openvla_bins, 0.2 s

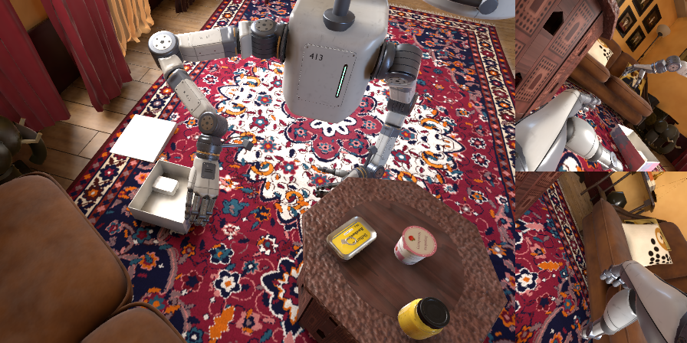R -152 94 821, -38 70 60, 18 70 -69, 87, tips 15 -4 125, 21 97 126, 4 97 126, -13 98 121, -28 98 106. L 220 25 1081, -98 -11 16, 19 -61 77, 96, tips 15 12 123, 21 -106 124, 4 -106 125, -13 -107 122, -28 -104 102. Camera 1072, 3 -61 -79

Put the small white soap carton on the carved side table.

104 121 156 130 136 138 230 128 128 128 128 128 128 128 128 128 128 128 128 128 128 128 128 128 128 128 128 128 255 128 128 128 128 128 128 128 128 128 128 128 128 128 128 128
